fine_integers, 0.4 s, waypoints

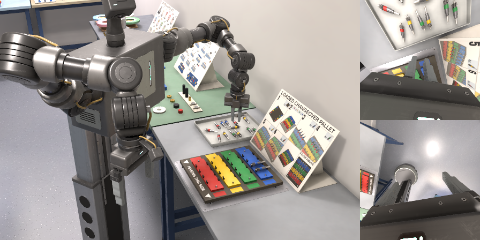R 450 -446 462, 0 0 -100, 0 -100 0, 110. L 302 507 151, 0 0 -100, 95 30 0, 19. Base. Camera 977 -1086 1107, -46 74 -49, 85 52 -1
45047,-44613,46221,-31407,3,-2,11000,30163,50665,15083,18523,25371,-16,1870,0,0,0

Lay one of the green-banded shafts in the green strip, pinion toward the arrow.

45181,-44614,46176,-31421,3,2,11000,32415,62673,10730,11733,29167,0,1870,-8,4,0
